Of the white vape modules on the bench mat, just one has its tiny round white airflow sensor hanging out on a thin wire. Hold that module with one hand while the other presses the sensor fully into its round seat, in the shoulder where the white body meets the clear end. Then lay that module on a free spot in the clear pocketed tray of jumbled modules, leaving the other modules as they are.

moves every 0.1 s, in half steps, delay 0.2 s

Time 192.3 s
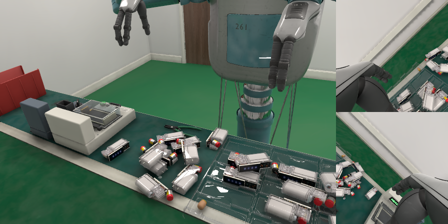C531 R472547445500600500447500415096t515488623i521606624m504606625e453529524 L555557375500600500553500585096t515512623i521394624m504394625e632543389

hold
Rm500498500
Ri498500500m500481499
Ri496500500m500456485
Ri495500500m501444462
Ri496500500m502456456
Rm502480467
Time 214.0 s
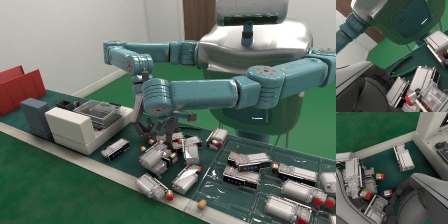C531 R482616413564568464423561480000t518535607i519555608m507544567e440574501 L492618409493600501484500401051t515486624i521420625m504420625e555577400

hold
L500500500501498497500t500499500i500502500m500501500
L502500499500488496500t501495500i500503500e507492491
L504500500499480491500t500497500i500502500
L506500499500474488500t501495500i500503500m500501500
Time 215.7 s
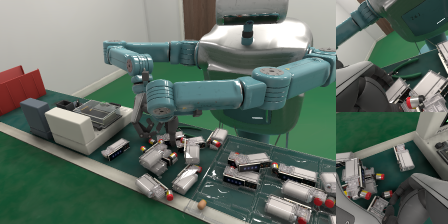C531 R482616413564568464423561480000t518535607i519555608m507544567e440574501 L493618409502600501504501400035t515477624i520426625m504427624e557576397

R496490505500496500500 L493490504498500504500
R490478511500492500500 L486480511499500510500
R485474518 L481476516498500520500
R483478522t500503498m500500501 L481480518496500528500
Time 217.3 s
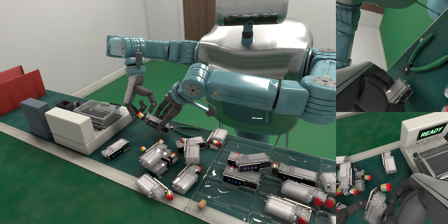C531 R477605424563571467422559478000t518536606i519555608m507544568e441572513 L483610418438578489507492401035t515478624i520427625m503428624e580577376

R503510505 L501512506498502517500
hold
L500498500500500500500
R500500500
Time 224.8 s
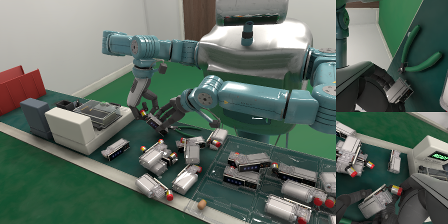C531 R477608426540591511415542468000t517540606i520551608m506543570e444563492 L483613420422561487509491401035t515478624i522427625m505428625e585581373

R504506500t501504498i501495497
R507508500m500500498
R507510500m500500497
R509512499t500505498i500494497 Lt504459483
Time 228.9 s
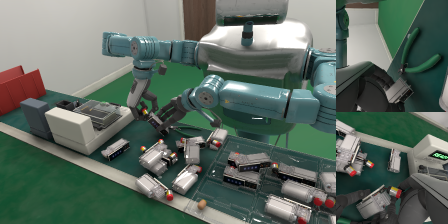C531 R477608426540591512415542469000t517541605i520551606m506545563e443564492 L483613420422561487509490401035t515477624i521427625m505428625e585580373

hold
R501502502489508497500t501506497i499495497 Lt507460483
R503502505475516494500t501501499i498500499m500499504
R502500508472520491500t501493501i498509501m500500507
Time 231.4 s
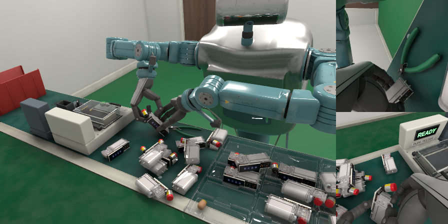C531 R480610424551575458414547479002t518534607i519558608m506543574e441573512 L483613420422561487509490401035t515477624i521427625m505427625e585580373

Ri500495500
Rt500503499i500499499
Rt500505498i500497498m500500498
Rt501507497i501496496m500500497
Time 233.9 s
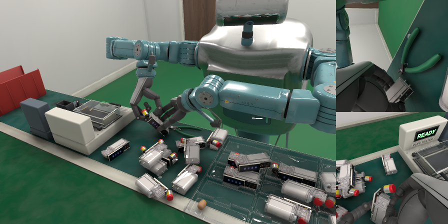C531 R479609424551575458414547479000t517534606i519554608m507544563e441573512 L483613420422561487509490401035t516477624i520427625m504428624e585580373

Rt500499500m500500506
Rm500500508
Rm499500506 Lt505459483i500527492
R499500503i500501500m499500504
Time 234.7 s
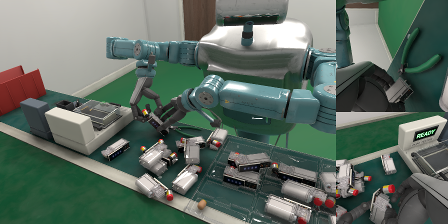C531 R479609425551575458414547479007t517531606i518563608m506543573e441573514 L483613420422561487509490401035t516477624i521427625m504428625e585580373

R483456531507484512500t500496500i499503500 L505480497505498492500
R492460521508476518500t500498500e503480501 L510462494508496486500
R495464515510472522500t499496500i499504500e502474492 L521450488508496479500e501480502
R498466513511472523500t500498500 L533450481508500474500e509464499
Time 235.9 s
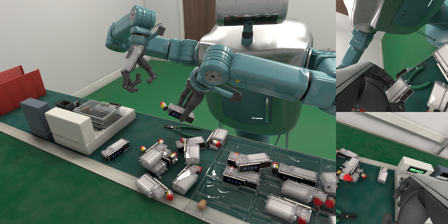C531 R473588438532594491419522446022t517521606i517573607m506543574e443564515 L502598411450587499498497400035t516477624i522427625m504428624e589571372

L563496465497528479500e509488499
L568498462496528481500
L573502459495526484500
L575508458495526487500
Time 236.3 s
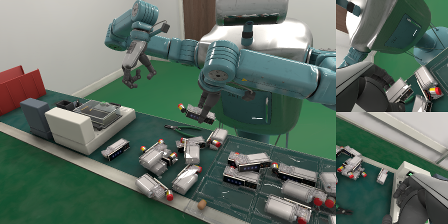C531 R472585440524597497423517439025t516518606i516575608m506543574e443562513 L518597403468594506475498403035t516477624i522427625m504428624e591569372

L571518463497522490500e536508486
L562528468498518492500e539512487
L555534472497516495500e537516488
L549536476497514495500
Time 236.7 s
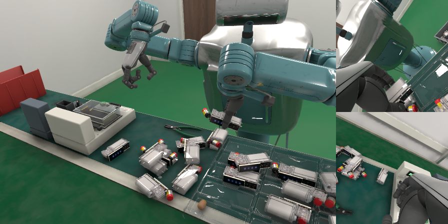C531 R472585440524597497423517439025t516518606i516575608m506543574e443563513 L534598395478597509458499409035t516477624i522427625m504428624e597570370

L541536478498510497500
L534532482499508498500
L520520491
hold
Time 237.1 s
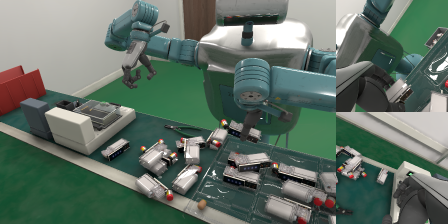C531 R472585440524597497423517439025t516518606i516575608m506543574e443563513 L544606390482598510449499414035t516477624i522427625m504428624e605574367

hold
hold
L502512499497506499500
L503524498495512499500t504459482
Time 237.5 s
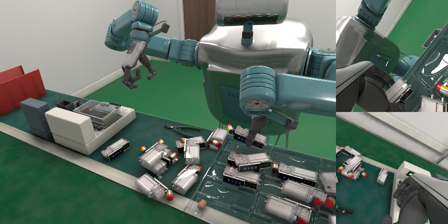C531 R472585440524597497423517439025t516518606i516575608m506543574e443563513 L547608389482598510447499415035t516477624i522427625m504428624e607575367

L504528500496510500500
L503522501498506501500
L502518499
L500516500e504500500
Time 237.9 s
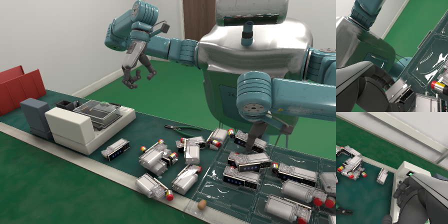C531 R472585440524597497423517439025t516518606i516575608m506543574e443563513 L548613389483598508442497419035t515477624i522427625m504428625e606577367

Le500496500
hold
hold
L501502502t504468489i499521495m500511497
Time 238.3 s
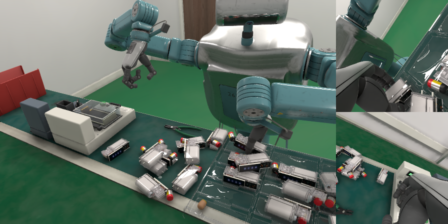C531 R472585440524597497423517439025t516518606i516575608m506543574e443562513 L548615388483598508441497419035t515477624i522427625m504428625e607578367

L502502503t501489498i499507499m500504499
Lt500501500i500499500m500499500
Li500498500
Lt500500499i500497500m500497500
Lt501500499i500495500m500497500
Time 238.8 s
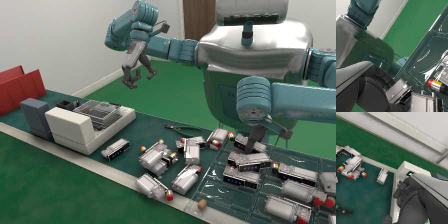C531 R472585440524597497423517439025t516518606i516575608m506543574e443562513 L548615389483598508441497419037t514480624i522428625m504428625e607578367

Lt501501499i500493500m500496500
Lt501501500i500492501
Li500491501m500497500
L500502500t500501500i500490500m500497500
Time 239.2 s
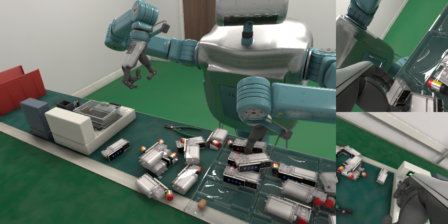C531 R472585440524597497423517439025t516518606i516575608m506543574e443562513 L548615389483598508441497419041t514482624i522427625m504425624e607578367

L499502498i500490500
Li501490500
Li501490501
Lm500502500
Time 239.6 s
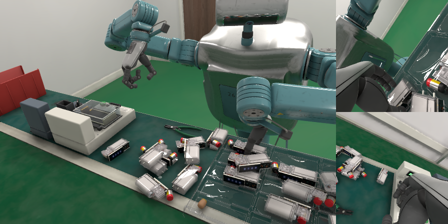C531 R472585440524597497423517439025t516518606i516575608m506543574e443562513 L548615388483598508441497419045t515483624i521424625m504422624e607578367

Li501490501m500503500
L501500502m500503500
L502486503i501490500m500502500
L502468503t501501501i499496500m500498501
L501454502t501497501i499505500m500499501
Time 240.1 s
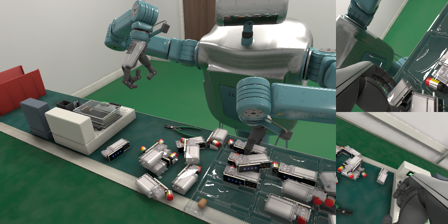C531 R472585440524597497423517439025t516518606i516575608m506543574e443562513 L548615388483598508441497419044t515482623i522422626m504424624e607578367

L501446497t501493500i499511499m500500501e496466505
L502438492t500496500i500507500m500501500e500450507
L505434485t500502500i500500499m500498500e501446509
L507432480t500513500i500490500m500491500e497448511
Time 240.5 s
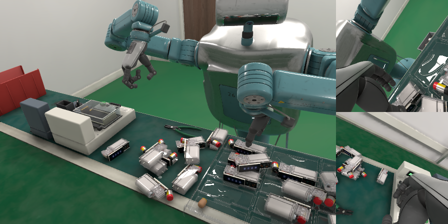C531 R472585440524597497423517439025t516518606i516575608m506543574e443562513 L548606388483598508441497419043t515481624i521422626m504423625e606573367

L507428477t500505500i500498500m500498500e501434518
L508426474499502498500t500508500i500494500m500495500e504402530
L508430474t500509500i500492500m500493500e503386549
L504454484t500511500i500490500m500490500e503426537
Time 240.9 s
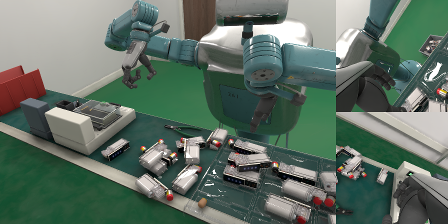C531 R472585440524597497423517439025t516518606i516575608m506543574e443562513 L549591384483598508441497419053t515486624i521419625m504418625e606561370

L501482495e503472517
L501500497500498500500i500497500
hold
hold
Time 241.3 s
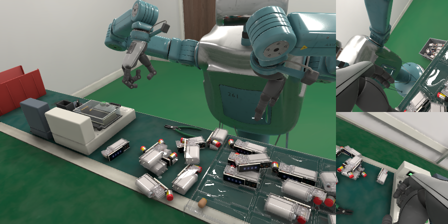C531 R472585440524597497423517439025t516518606i516575608m506543574e443563513 L550581381483598508441497419070t515496624i521411625m504410625e606545377

hold
hold
hold
hold
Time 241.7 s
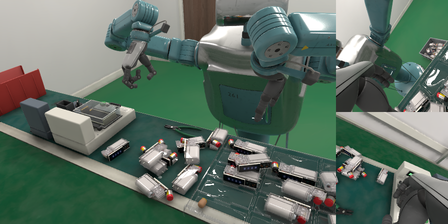C531 R472585440524597497423517439025t516518606i516575608m506543574e443563513 L550581381483598508442497419072t515497624i521410625m504409625e606545377

hold
hold
hold
hold
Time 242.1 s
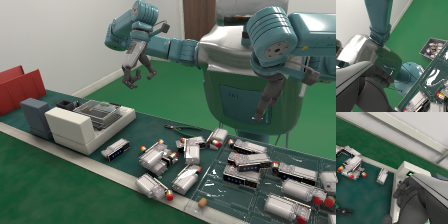C531 R472585440524597497423517439025t516518606i516575608m506543574e443563513 L550581381483598508442497419072t515497624i521410625m504409625e606545377

hold
hold
hold
hold
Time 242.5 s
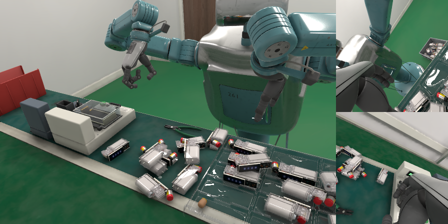C531 R472585440524597497423517439025t516518606i516575608m506543574e443563513 L550581381483598508442497419072t515497624i521410625m504409625e606545377

done
